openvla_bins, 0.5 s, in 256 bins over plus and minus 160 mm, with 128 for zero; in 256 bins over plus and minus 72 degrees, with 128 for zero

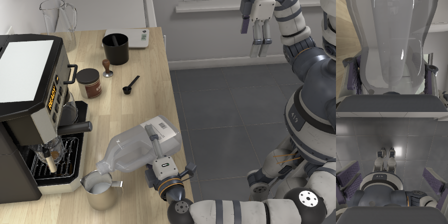R 244 -201 840, 0 71 70, -11 -70 70, 120. L -53 82 798, -37 -65 67, 5 -73 -68, 84. Camera 1648, 0 -71 -70

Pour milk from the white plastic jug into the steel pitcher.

128 128 128 128 128 128 255 128 128 128 124 125 131 166
